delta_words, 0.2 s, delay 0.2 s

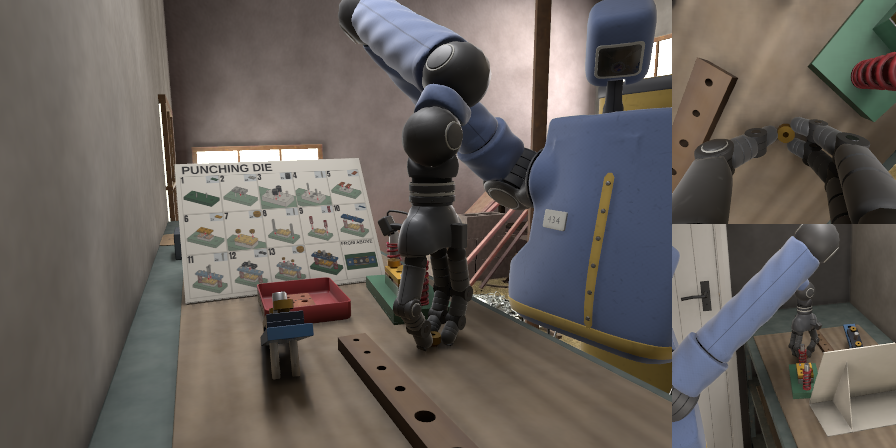R 126 247 614, 0 100 0, 72 0 69, 14, tips 0 -20 176, 15 18 178, -15 15 178. Camera 281, 0 15 99, 100 3 0

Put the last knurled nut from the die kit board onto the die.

R down 2 tipaway 0 close 14t500530485i500476490m500477489
